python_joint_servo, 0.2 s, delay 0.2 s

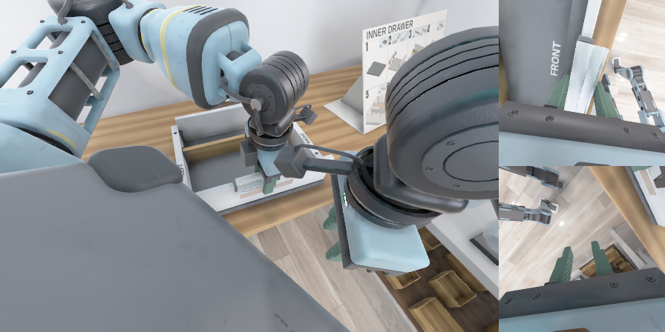R joints 127 9 -78 117 102 -98 -13, 327 18 170, 0 0 -100, 84 54 0, 32. L joints 136 48 -101 131 -81 84 -128, 378 180 105, 0 1 -100, -50 -87 -1, 39. Torso joints 369. Base. Head 41 52. Camera 182 50 444, 47 41 -78, 66 -75 0
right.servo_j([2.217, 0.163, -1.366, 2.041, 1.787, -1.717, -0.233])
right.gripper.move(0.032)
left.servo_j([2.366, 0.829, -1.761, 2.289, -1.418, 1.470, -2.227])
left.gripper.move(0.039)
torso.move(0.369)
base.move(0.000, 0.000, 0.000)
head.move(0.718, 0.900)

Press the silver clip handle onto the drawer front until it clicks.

right.servo_j([2.221, 0.163, -1.362, 2.035, 1.791, -1.721, -0.237])
left.servo_j([2.356, 0.828, -1.780, 2.291, -1.441, 1.452, -2.224])
left.gripper.move(0.000)
torso.move(0.367)
